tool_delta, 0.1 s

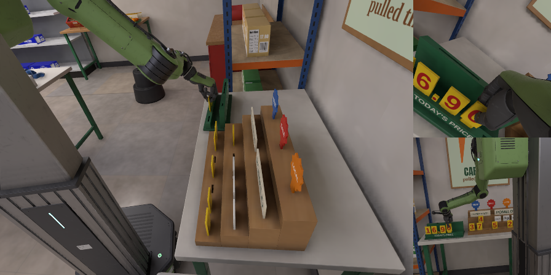R -34 486 875, 7 100 -4, 99 -8 -7, 0, tips 16 38 124, 24 54 125, 7 53 125, -10 43 56. Base. Camera 1387, -6 63 77, 100 10 0

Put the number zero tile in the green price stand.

R499500500500500500499t501512496i499494498m499493496r500500500 B500500500
